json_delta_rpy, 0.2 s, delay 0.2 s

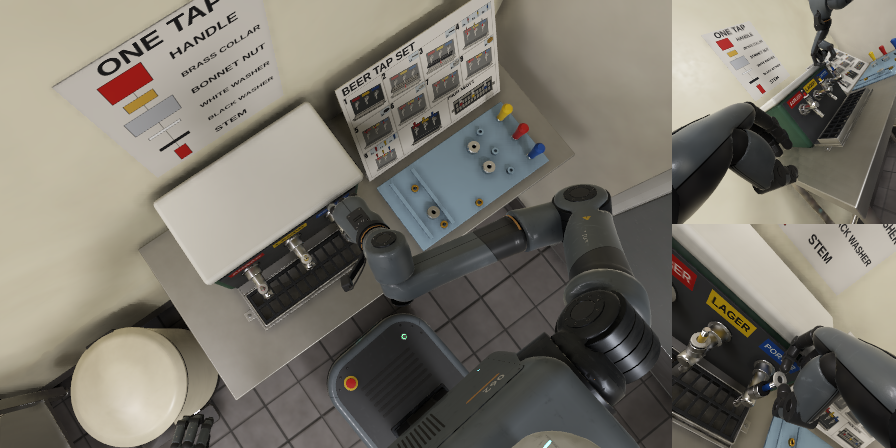R 461 -118 1015, 3 -11 -99, 100 -8 4, 6, tips 17 30 107, 25 60 109, 6 45 64, -13 42 57. L 330 371 976, 37 -39 -84, -61 59 -53, 22, tips 17 -27 123, 25 -66 124, 6 -66 125, -14 -66 121. Base. Camera 316 44 2107, 15 -13 -98, -65 -76 0

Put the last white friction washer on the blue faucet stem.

{"right": {"position": {"x": -0.6, "y": -1.2, "z": -3.2}, "grip": 0.00}}
